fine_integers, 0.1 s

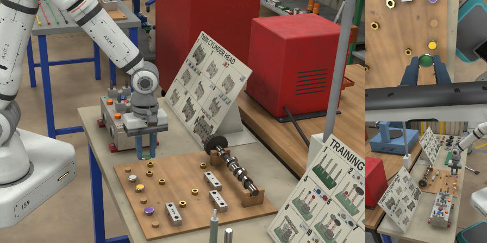R 396 199 122, 1 0 -100, -68 -73 0, 25. Base. Camera 1042 -884 871, -40 80 -46, 89 46 2
39559,19876,12201,29236,-11494,103,2527,0,0,0

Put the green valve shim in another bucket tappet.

35949,24185,13682,29261,-11511,-13,30,28,4,-1
